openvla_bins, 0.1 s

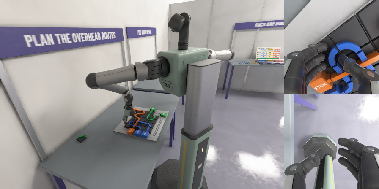R 541 -44 1450, 11 91 40, 99 -7 -12, 26, tips 0 -23 145, 23 21 146, 0 21 146, -23 21 146. L -105 246 1157, 1 92 39, 90 -17 39, 26, tips 0 23 144, 23 -18 147, 0 -21 147, -23 -18 146. Base. Camera 1550, -6 -91 -41

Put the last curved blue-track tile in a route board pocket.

128 128 128 128 128 128 53 128 128 128 128 128 128 128 128 128 128 128 128 127 125 126 128 128 128 66 128 129 128 128 128 128 128 128 128 128 128 128 128 128 128
